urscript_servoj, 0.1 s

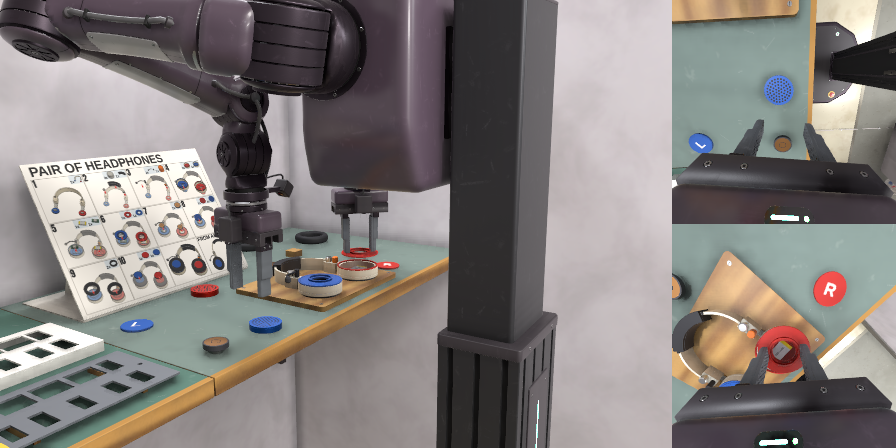R joints 88 80 -109 135 -75 -15 7, 295 -288 71, 0 0 -100, -70 -72 0, 44. L joints 101 26 -116 136 -68 -9 -81, 264 86 87, 0 0 -100, -99 13 0, 57. Torso joints 786. Base. Camera -394 803 375, 55 -81 -20, -83 -56 -1
servoj([1.5440, 1.4002, -1.9047, 2.3597, -1.3134, -0.2650, 0.1280]) # right
rq_move(152) # right
servoj([1.7543, 0.4455, -2.0260, 2.3809, -1.1879, -0.1508, -1.4080]) # left
rq_move(124) # left
set_torso([0.786])
set_base([0.000, 0.000, 0.0000])

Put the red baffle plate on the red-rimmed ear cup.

servoj([1.5219, 1.3480, -1.9108, 2.3686, -1.2972, -0.2859, 0.1861]) # right
rq_move(175) # right
servoj([1.7539, 0.4433, -2.0250, 2.3812, -1.1885, -0.1511, -1.4053]) # left
